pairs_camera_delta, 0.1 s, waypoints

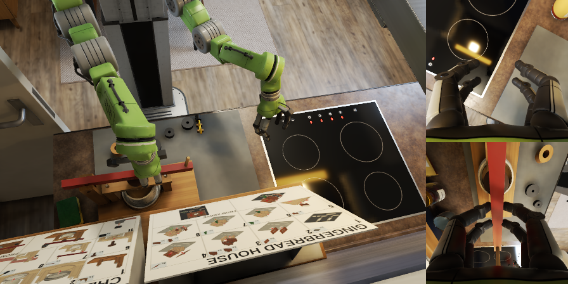R -177 83 840, -7 36 93, -22 -91 34, 14, tips 19 -14 146, 18 15 146, -18 15 146, -18 -15 146. L 210 -44 1032, 18 68 71, -79 53 -31, 61, tips 18 39 147, 18 -38 147, -18 -39 147, -18 38 147. Base. Camera 1057, 9 -39 -91

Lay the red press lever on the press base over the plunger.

R: position x=-3 y=+2 z=+5 rotation rx=+1.1 ry=+3.0 rz=-1.2 grip=-14 thumb thumb_x=+0 thumb_y=+18 thumb_z=-8 index index_x=+0 index_y=-27 index_z=-13 middle middle_x=+0 middle_y=-28 middle_z=-15 ring ring_x=+0 ring_y=+27 ring_z=-14 | L: position x=+0 y=+0 z=+0 grip=-1 thumb thumb_x=+0 thumb_y=+0 thumb_z=+0 index index_x=+0 index_y=+0 index_z=+0 middle middle_x=+0 middle_y=+0 middle_z=+0 ring ring_x=+0 ring_y=+0 ring_z=+0 | base forward=+0 left=+0 turn_left=+0.0
